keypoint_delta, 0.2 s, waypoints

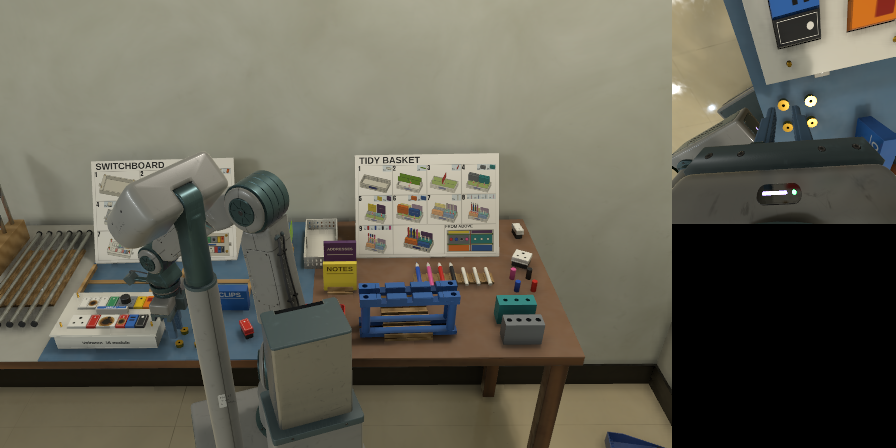R -415 1008 1121, 0 100 1, 14 -1 99, 22. Base. Camera 1064, -1 54 84, 100 2 0

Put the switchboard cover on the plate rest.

R466461515499500499499500499 B500500499
